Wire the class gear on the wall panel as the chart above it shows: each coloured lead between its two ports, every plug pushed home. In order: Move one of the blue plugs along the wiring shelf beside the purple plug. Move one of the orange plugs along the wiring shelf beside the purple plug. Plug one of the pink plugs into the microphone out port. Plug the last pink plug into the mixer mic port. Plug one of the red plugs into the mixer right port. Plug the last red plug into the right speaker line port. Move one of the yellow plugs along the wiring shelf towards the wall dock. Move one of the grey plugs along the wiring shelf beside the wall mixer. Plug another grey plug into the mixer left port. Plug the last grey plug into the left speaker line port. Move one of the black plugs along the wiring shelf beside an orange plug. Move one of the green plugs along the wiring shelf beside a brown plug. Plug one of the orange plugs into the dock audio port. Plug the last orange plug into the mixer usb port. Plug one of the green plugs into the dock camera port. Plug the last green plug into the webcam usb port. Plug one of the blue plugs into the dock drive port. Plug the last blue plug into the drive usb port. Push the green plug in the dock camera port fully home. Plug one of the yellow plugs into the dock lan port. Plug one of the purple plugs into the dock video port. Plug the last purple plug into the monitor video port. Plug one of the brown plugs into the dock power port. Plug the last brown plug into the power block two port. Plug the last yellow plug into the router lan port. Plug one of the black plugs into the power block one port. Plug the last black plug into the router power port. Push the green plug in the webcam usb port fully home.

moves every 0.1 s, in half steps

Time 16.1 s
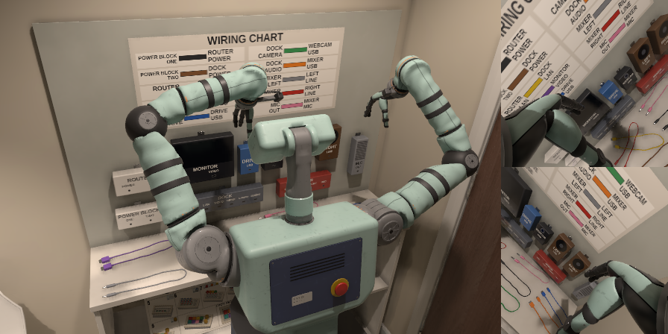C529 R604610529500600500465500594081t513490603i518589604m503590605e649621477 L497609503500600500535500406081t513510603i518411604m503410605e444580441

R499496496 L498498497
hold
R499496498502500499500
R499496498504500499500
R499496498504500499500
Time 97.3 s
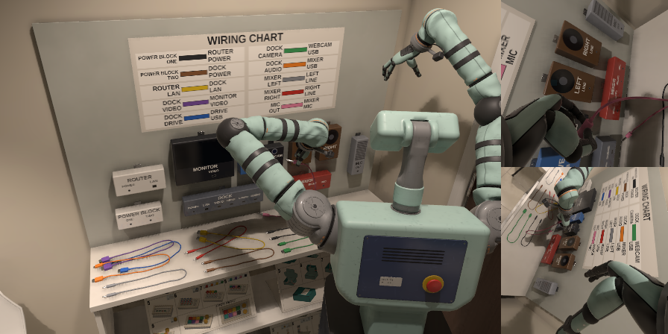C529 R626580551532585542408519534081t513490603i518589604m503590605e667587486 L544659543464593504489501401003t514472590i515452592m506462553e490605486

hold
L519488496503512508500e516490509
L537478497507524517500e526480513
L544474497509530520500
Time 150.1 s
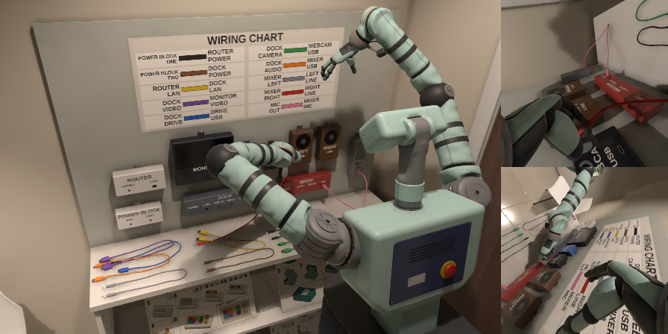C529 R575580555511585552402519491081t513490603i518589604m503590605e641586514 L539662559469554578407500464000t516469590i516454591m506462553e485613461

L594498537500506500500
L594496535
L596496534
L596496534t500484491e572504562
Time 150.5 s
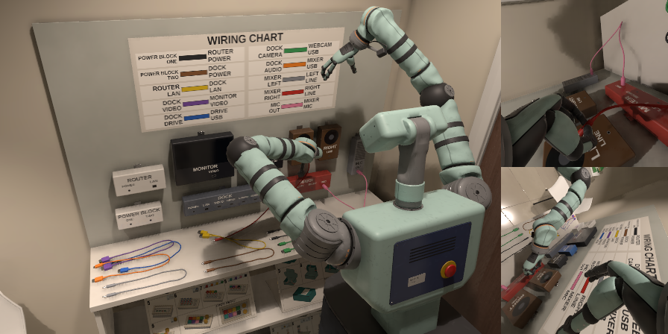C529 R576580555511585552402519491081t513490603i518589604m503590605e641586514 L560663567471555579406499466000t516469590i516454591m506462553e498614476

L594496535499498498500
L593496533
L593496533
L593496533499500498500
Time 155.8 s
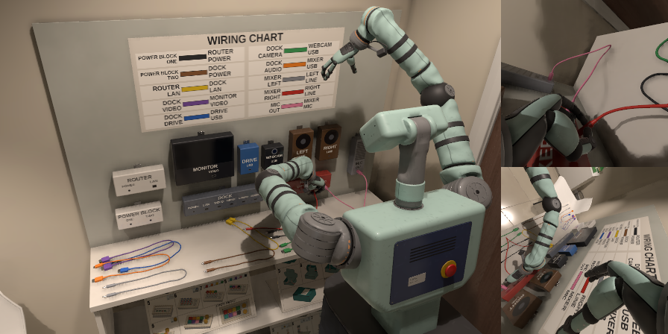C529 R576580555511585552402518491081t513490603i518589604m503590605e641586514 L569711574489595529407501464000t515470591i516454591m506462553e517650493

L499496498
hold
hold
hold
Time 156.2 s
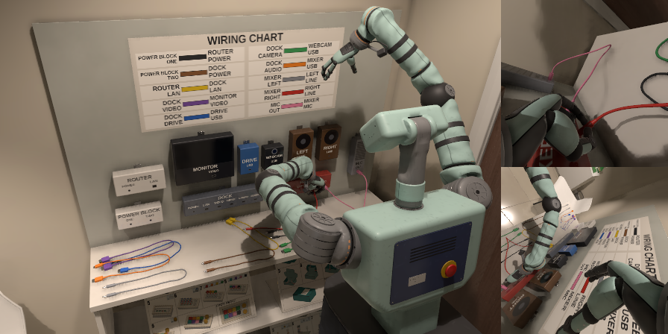C529 R576580555511585552402518491081t513490603i518589604m503590605e641586514 L569711575489595530407501464000t515470591i516454591m506462553e518650493

hold
hold
hold
Lt501492496i502509493
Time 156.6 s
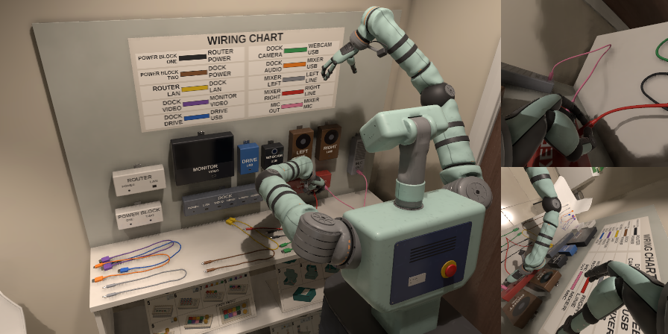C529 R576580555511585552402518491081t513490603i518589604m503590605e641586514 L569711575489595530407501464000t515470591i516454591m506462553e518650493

L502494496503498501500t500496498i501506495
L503490498506496501500t500497499i501505496
L502488496i502506496
L502486496504498502500t500497499i501505497
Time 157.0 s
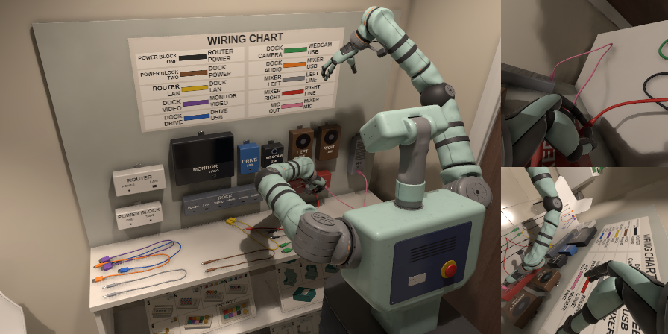C529 R576580555511585552402518491081t513490603i518589604m503590605e641586514 L569710574488594532407501463001t515471591i516453591m506462553e517648493

L501486497504500502500t500496499e502484503
L501488497504500502500t500497499i500504498e502488503
L500490500i501504497
L498490501502500503500t500496498i501505497
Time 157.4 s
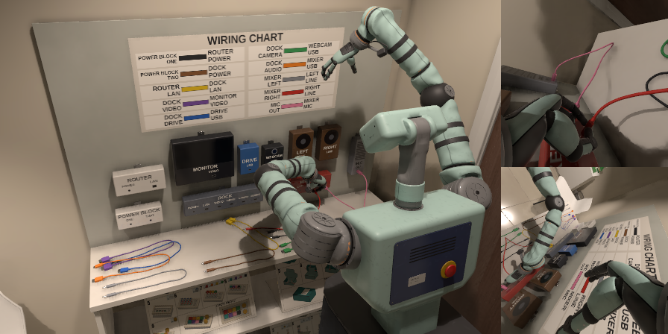C529 R576580555511585552402518491081t513490603i518589604m503590605e641586514 L570708575487593534407500462001t515471591i516454591m506462553e517645493

L497494502t500495498
L496496505
Lt500494497i501506496
Lt499495498i500503498
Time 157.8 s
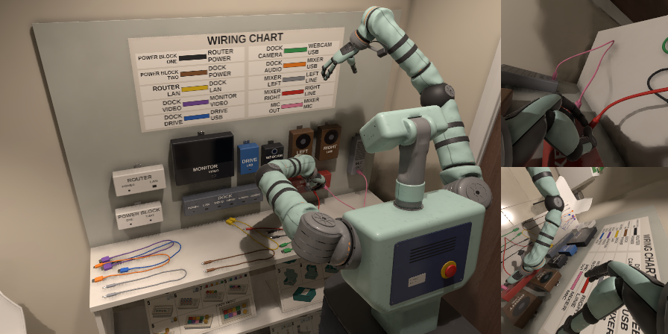C529 R576580555511585552402518491081t513490603i518589604m503590605e641586514 L569707576485593535407500462000t515469590i517457589m506462553e517645494

Lt500497499i500500501
Lm500501501
Lt500499501i500499503m499501510
Lt500497501i500501502
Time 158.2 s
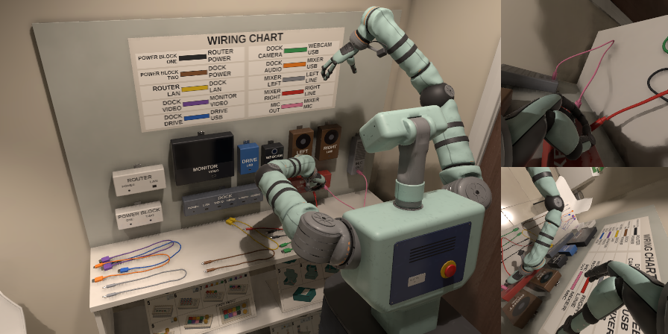C529 R576580555511585552402518491081t513490603i518589604m503590605e641586514 L569707576485593535407500462000t515467590i517457590m506463555e517645494

Lt500496501
Lt500499499i500501500m500500502
L501496494t500497498i500503499
L504488481t500500498i500500499
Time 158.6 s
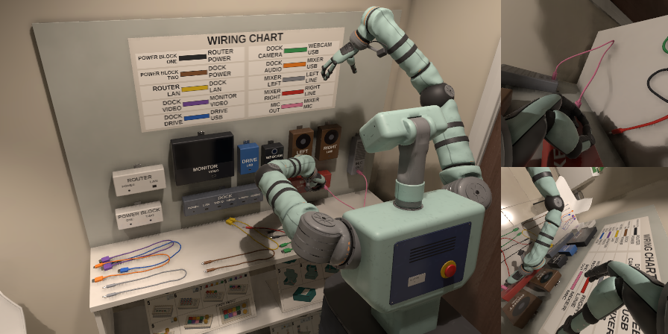C529 R576580555511585552402518491081t513490603i518589604m503590605e641586514 L569708576486593535407500462000t515466591i516457592m505463562e517645494

L508478463t500505500i499494500
L514458449506504501500t500509500i498489500
L519438443512508504500
L524422443516512506500e484412477
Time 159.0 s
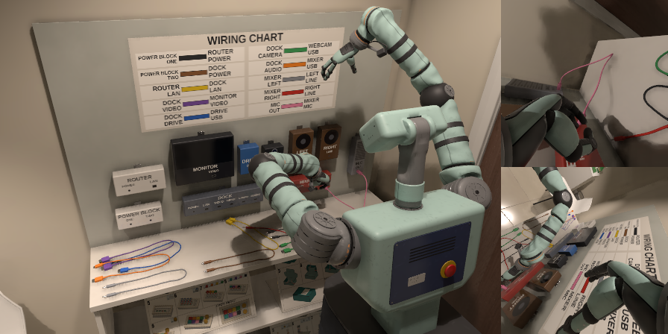C529 R576580555511585552402518491081t513490603i518589604m503590605e641586514 L571701568486591538407500464003t515472590i515450591m505463562e512632491

L525412444519516506500e489414474
L526406446522518507500i500499500
L525412449522516507500
L517444464513510505500
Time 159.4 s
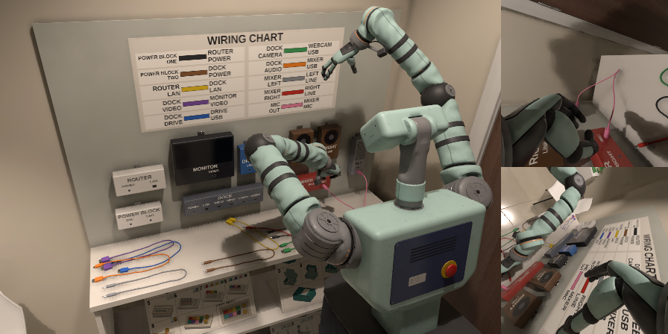C529 R576580555511585552402518491081t513490603i518589604m503590605e642586515 L577680556487582556403500477008t515475590i515446592m505463562e509614484

L507478485
L502494496500502500500
hold
L501498497
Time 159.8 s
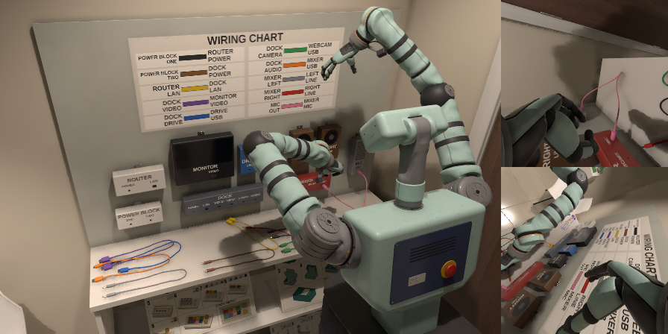C529 R576580555511585552402518491081t513490603i518589604m503590605e641586515 L578677555488581557402500479008t515475591i515446592m505463562e508613483

hold
L507500495500502500500
L517506493501506502500e494530512
L528512491502512503500e486566519
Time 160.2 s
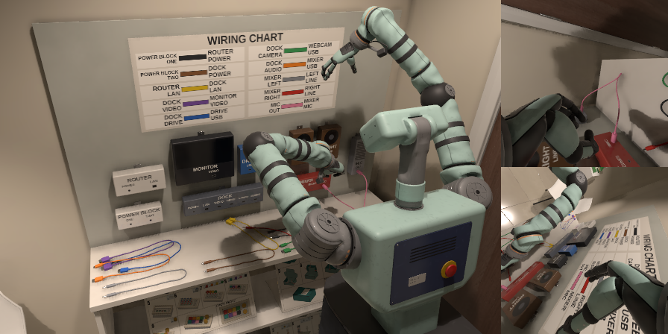C529 R576580555511585552402518491081t513490603i518589604m503590605e641586514 L580678554488581558402500481008t515475591i515446592m505463562e508615484

L532514490504518502500e479590519
L526508492507520500500e476610514
L509502496509518499500e472626505
L489498502511512498500e474628494
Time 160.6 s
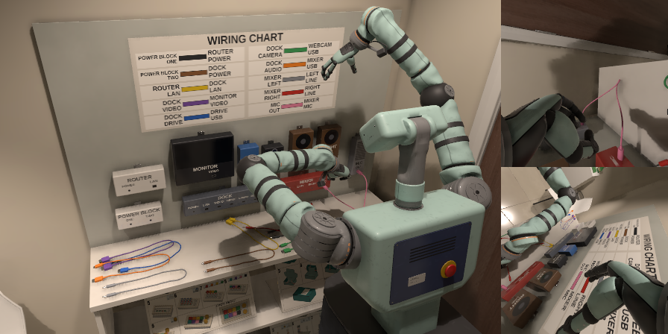C529 R576580555511585552402518491081t513490603i518589604m503590605e641586514 L585680553496578562400499494008t515475591i515446592m505463562e503638486

L468500507509506499500e480620485
L460502508507504500500e485600479
L463504506507502500500e492570481
L478500503e495538489
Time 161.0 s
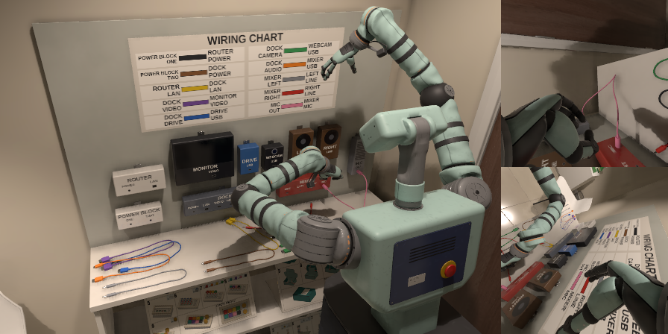C529 R576580555511585552402518491081t513490603i518589604m503590605e641586514 L577681555499575566400500498008t515475591i515446592m505463562e499658482

L493498500e501514497
L502498499500498500500
hold
hold
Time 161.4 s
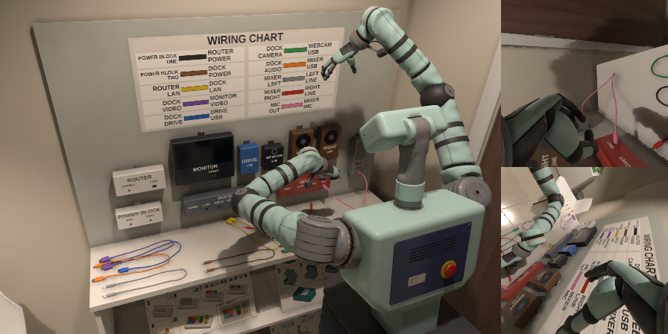C529 R576580555511585552402518491081t513490603i518589604m503590605e641586514 L576681556498574567400500497008t515475591i515446592m505463562e499660482

L500536510
L497578524498500501500
L495592528
L495592528
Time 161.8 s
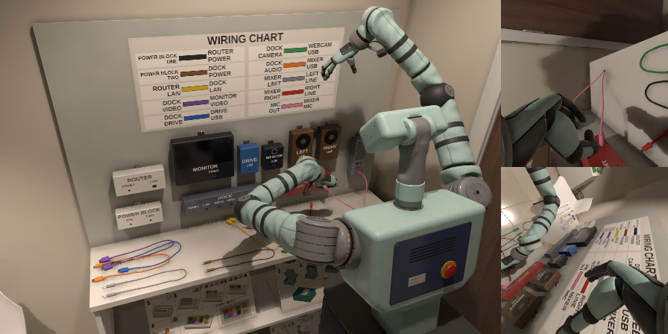C529 R576580555511585552402518491081t513490603i518589604m503590605e641586514 L576695560498575566400500498008t515475591i515446592m505463562e502668482

L492590527
L491588526
L491578523
L492564520
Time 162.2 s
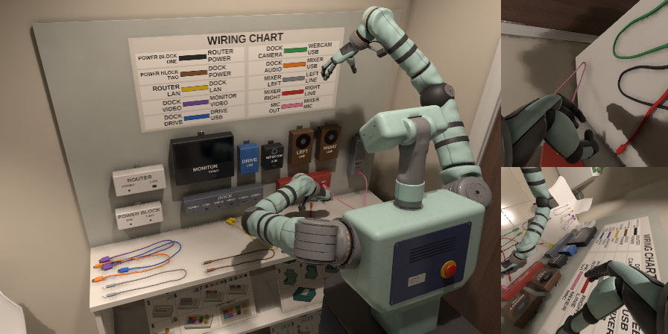C529 R576580555511585552402518491081t513490603i518589604m503590605e641586514 L574715567498575566400500498008t515475591i515446592m505463562e508677481

L495536511500500500500
hold
hold
hold
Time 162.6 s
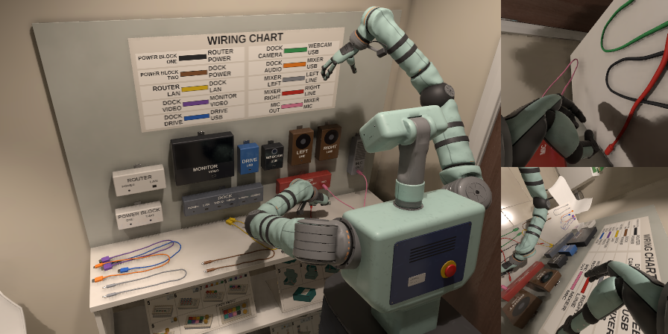C529 R576580555511585552402518491081t513490603i518589604m503590605e641586514 L573720568499575566400500498008t515475591i515446592m505463562e510680481

hold
hold
L499496498
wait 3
L494508516500490500500
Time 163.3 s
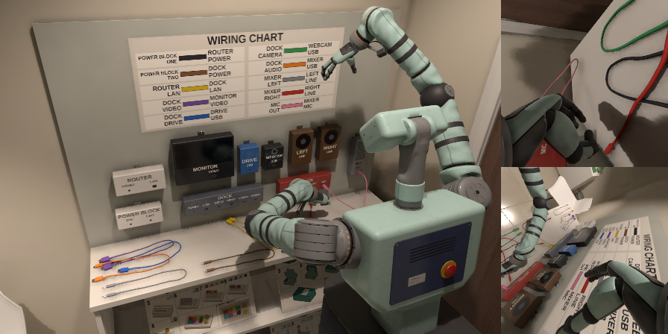C529 R576580555511585552402518491081t513490603i518589604m503590605e641586514 L573720568498575566400500498008t515475591i515446592m505463562e510679481

L487518538503480501500
L485522545503478501500
L485522542503478501500
L488520532503482501500
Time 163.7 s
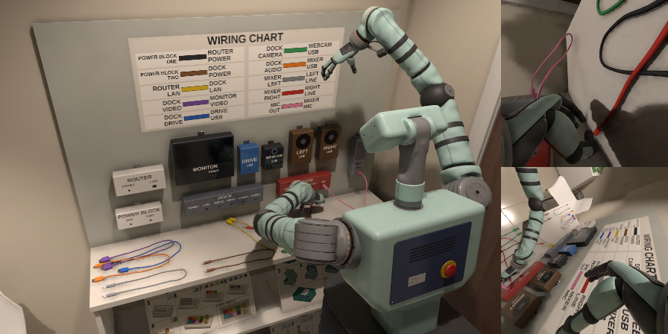C529 R576580555511585552402518491081t513490603i518589604m503590605e641586514 L569726579487574566402500481008t515475591i515446592m505463562e516681483

L491518523503486501500
L495518511
L498516501500498500500
L501512497
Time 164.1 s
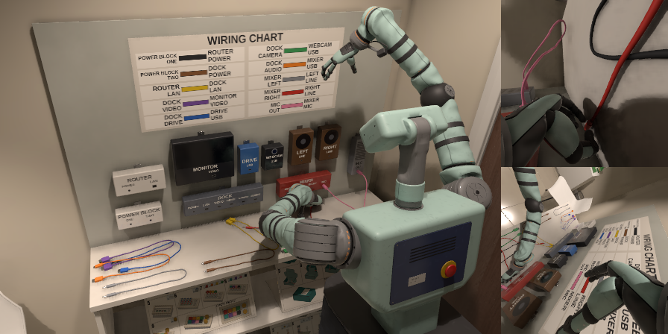C529 R576580555511585552402518491081t513490603i518589604m503590605e641586514 L568730581484574565403500477008t515475591i515446592m505463562e521682484

L501510497
L501504497
hold
hold
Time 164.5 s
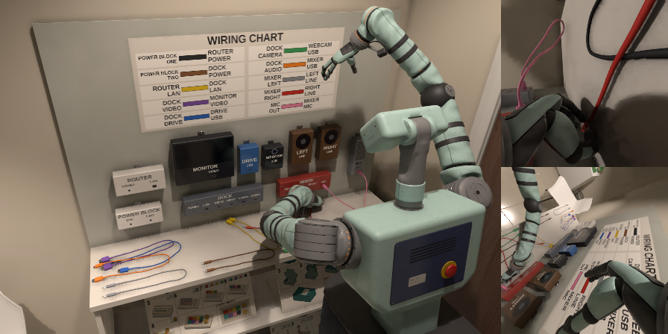C529 R576580555511585552402518491081t513490603i518589604m503590605e641586514 L568731581484574565403500477008t514475590i515446591m505463562e522682484

Lt501498500i500502500
L501498497t501495500i501505500
hold
hold
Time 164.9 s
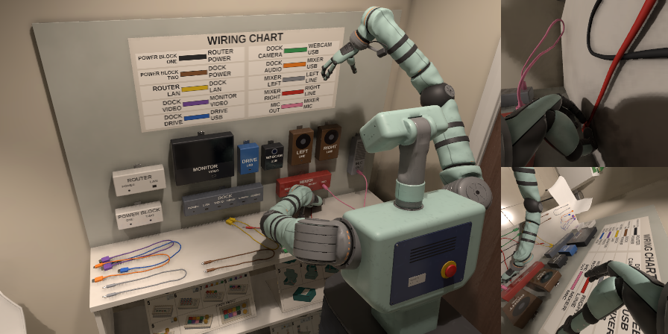C529 R576580555511585552402518491081t513490603i518589604m503590605e641586514 L568731581485574565403500477003t515471590i515449591m505464562e522682484

Li500505500
Lt500504500
Lt500502499i500501499
Lt500499498i500502498m500500498
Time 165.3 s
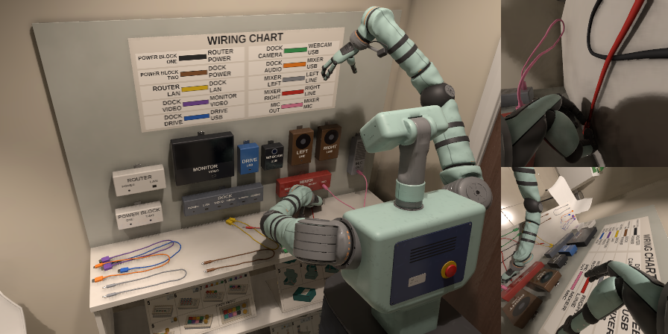C529 R576580555511585552402518491081t513490603i518589604m503590605e641586514 L568731581485574565403500477003t515473590i515451591m505464562e522682485

L498498494t501495498i501504498m500500497
L503490486t501494498i501505498
L505482475498502501500m500500497
L510482459497504499500t500497500i500503499
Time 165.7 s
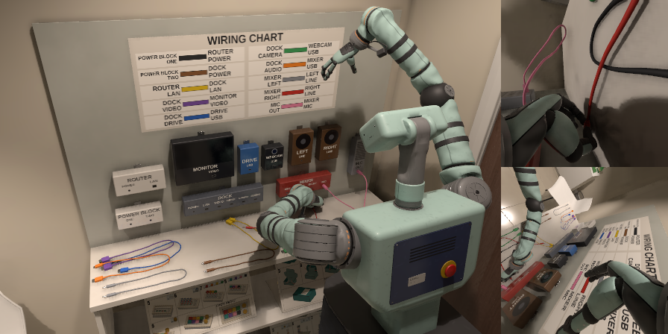C529 R576580555511585552402518491081t513490603i518589604m503590605e641586514 L569729578485575565403500477000t515471589i516452591m505464558e519683483

L514488447496504498500t500498500m500500497
L515494444494504499500
L516498445494506499500t500497499i501504498m500500497
L514504457i501505498
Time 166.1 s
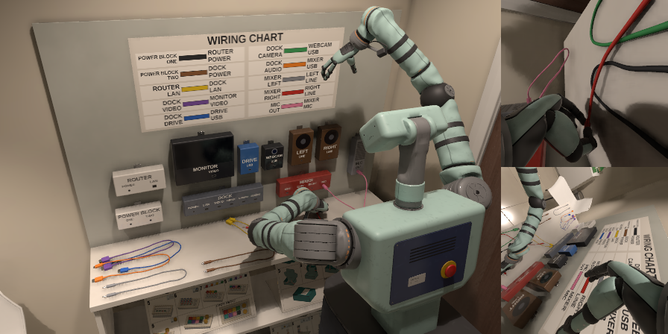C529 R576580555511585552402518491081t513490603i518589604m503590605e641586514 L572729566488577563402500481000t515471590i516453591m505463555e512685478

L508510470497504499500t500495498i501505497m500500498
L505508482t500496499i501504498m500499498
Lt500498499i500502499
Lt500499499m500499500
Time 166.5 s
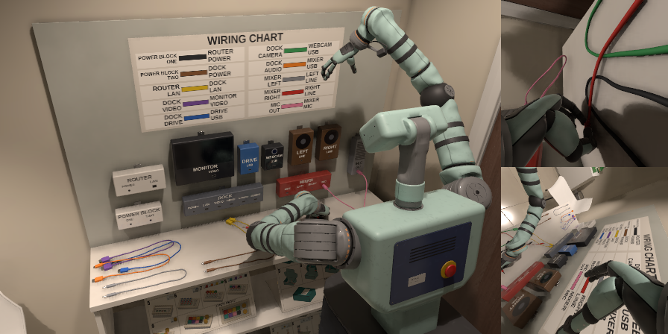C529 R576580555511585552402518491081t513490603i518589604m503590605e641586514 L573731564489577562402500482001t515471590i516453591m505463553e511687476

Lm500500502
Li500501499
Lt500499500m500501500
Lt500500501i500499500m500500499
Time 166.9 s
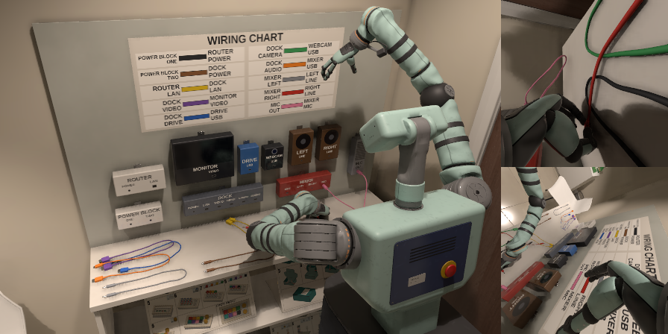C529 R576580555511585552402518491081t513490603i518589604m503590605e641586514 L573731564489577562402500482001t515471590i515452591m505463554e511687476

Lt500501500i500499500
Lt500502500i500498500
Lt500503500i500497500m500500499
Lt500504500i499496500
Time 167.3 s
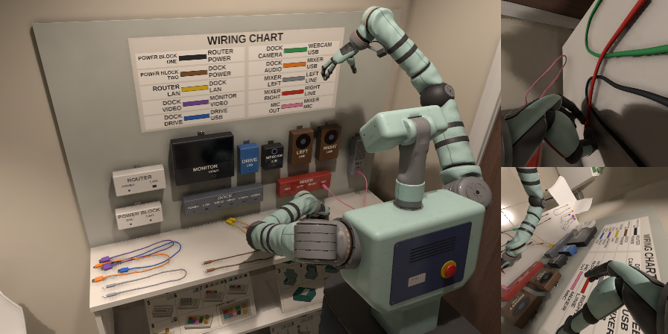C529 R576580555511585552402518491081t513490603i518589604m503590605e641586514 L573731564489577562402500482005t515473590i515450591m505463553e511687477

Lt500502500i499496500m500501503
Lm500501506
Li500498500m500500507
Lm500500505
